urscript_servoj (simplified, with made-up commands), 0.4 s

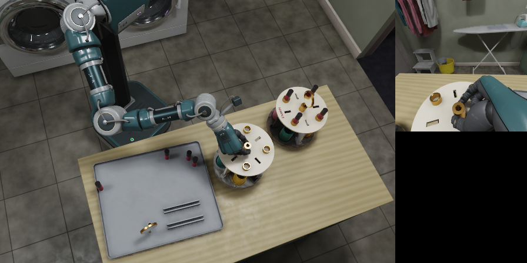R joints 58 26 -53 88 22 -69 102, 726 -42 1016, 42 52 -75, 78 -62 1, 10, tips 15 29 124, 15 63 125, 6 45 63, -10 42 56, -22 41 51. Torso joints 719. Base. Camera 853 -566 2175, -23 35 -91, 75 66 7
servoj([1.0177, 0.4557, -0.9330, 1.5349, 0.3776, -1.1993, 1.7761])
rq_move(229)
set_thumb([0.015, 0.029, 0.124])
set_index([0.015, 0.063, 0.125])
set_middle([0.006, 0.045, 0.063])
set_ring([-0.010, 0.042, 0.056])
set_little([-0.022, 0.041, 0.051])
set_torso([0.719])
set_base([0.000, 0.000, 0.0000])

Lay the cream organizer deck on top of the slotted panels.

servoj([0.9994, 0.4528, -0.9373, 1.5269, 0.3539, -1.1768, 1.7838])
rq_move(255)
set_thumb([0.018, 0.052, 0.116])
set_index([0.020, 0.040, 0.116])
set_ring([-0.010, 0.043, 0.056])
set_little([-0.021, 0.041, 0.051])
